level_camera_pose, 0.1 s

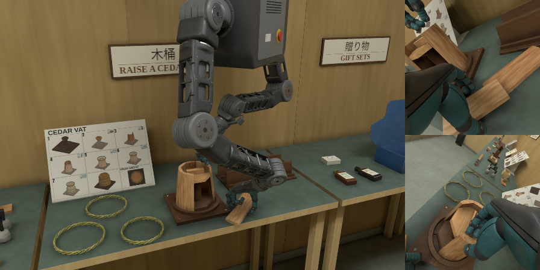R 27 504 1138, 7 100 2, -95 7 -30, 20, tips 15 29 124, 23 64 126, 6 64 125, -10 40 66. L 146 667 1070, -5 100 8, 85 8 -52, 69, tips 15 -5 124, 24 -88 126, 6 -89 125, -10 -40 66. Base. Camera 692, 0 33 94, 100 1 0
R507626534507600502405507470020t500500500i500500500m500500500r500500500 L537667517495600508585508448069t500500500i500500500m500500500r500500500 B500500500

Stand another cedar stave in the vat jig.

hold
